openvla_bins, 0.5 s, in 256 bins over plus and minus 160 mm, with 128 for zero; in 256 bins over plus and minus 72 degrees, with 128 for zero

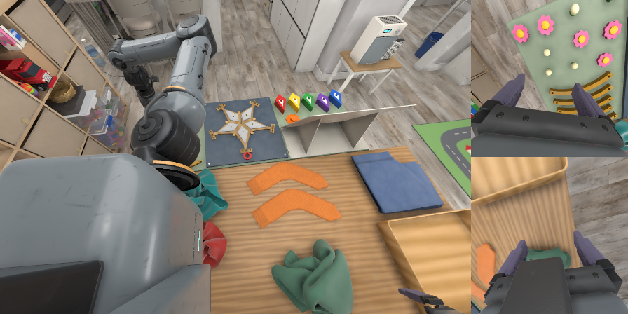R 478 421 412, 14 43 89, 5 90 -44, 94. L -383 -221 796, 0 45 89, 92 34 -17, 94. Base. Head 86 63. Camera 705, 0 -45 -89

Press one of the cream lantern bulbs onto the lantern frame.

128 128 128 128 128 128 255 125 144 156 128 128 128 81 128 128 128 128 128
